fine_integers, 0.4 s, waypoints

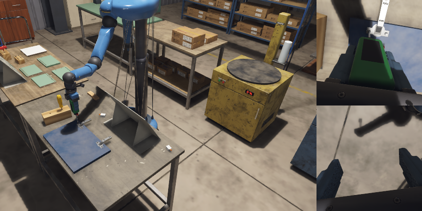R 184 -583 37, 0 0 -100, 0 100 0, 94. L 130 814 178, 0 0 -100, -82 57 0, 46. Base. Camera -663 1992 1166, 14 -80 -59, -98 -21 4
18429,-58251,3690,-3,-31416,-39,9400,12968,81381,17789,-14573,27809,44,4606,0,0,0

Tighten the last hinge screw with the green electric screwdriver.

18469,-58069,3820,-3,-31413,-3,9400,13073,81404,16644,-14565,27827,-18,3623,1,-3,0
